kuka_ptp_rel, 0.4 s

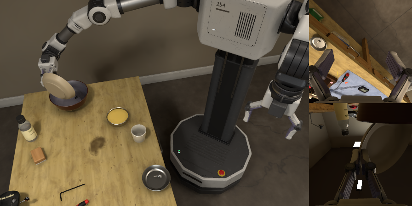R joints 83 50 36 91 -90 -128, 631 -607 131, 77 63 -7, -63 77 4, 2. L joints 149 0 95 0 -54 0, 564 246 317, 0 0 -100, 0 100 0, 96. Torso joints 777. Camera 1070 217 850, -58 -37 -73, -53 85 -1

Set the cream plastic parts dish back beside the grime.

R: PTP_REL {A1 1.63, A2 0.25, A3 0.92, A4 -2.10, A5 1.29, A6 1.03}
R: GRIP(0.0)
